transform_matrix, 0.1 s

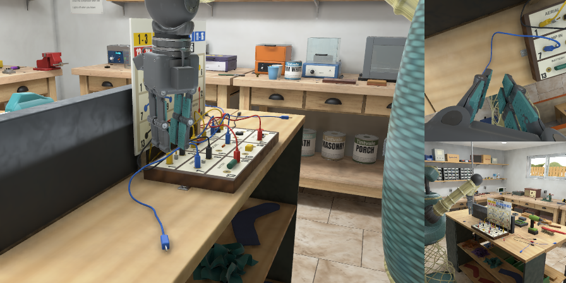R 527 168 1026, 5 -2 -100, -32 -95 0, 24. Base. Camera 51 684 1219, 57 -77 -27, -80 -60 2
matrix: 0.945 -0.321 0.054 0.527 -0.321 -0.947 -0.020 0.168 0.057 0.001 -0.998 1.026; gripper: 0.024
base: 0.000 0.000 0.000

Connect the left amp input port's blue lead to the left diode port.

matrix: 0.889 -0.458 0.029 0.502 -0.458 -0.889 -0.010 0.205 0.030 -0.004 -1.000 0.997
